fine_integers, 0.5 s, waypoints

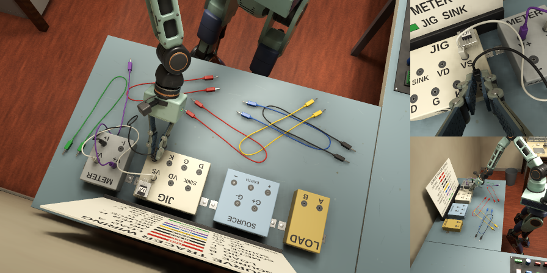R 623 84 879, 63 16 -76, 25 -97 0, 11. Base. Camera 729 342 1772, -23 -18 -95, -58 81 -1
62297,8371,87928,-28428,-3627,-10589,1071,0,0,0

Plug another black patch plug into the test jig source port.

62368,8392,85918,-28622,-3633,-10128,0,10,1,1
